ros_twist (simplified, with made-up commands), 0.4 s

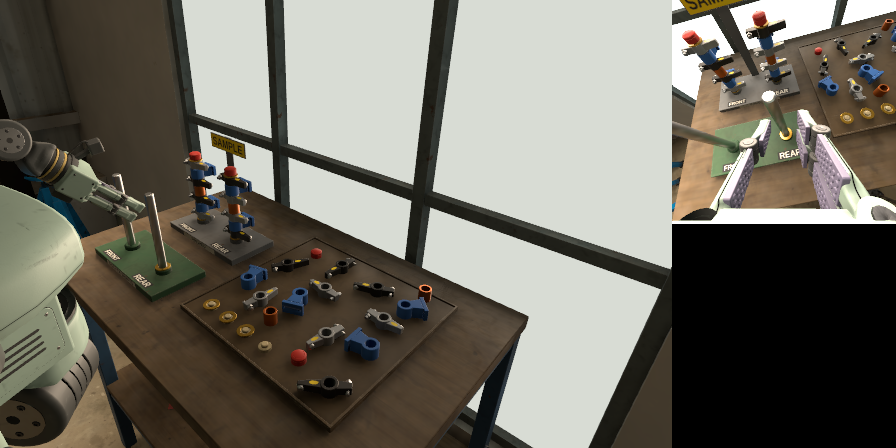R 606 219 1041, 65 -28 -71, -52 -84 -14, 33. Base. Camera 0 -486 1443, 82 32 -47, 37 -93 2

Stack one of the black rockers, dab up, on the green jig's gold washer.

twist: {linear: {x: -0.147, y: -0.234, z: -0.054}, angular: {x: -0.03, y: 0.06, z: -1.15}}
gripper: {position: 0.073}
cmd_vel: {linear: {x: 0.000, y: 0.000}, angular: {z: 0.000}}
